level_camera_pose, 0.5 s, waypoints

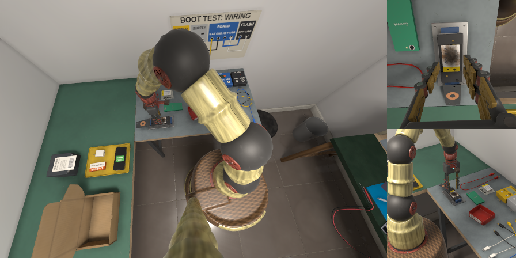R -216 804 409, 0 100 0, 12 0 -99, 50. Camera 878, 0 92 38, 100 0 0
R446701352500600500512500401050

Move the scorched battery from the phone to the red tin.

R447702352501600499512499401050
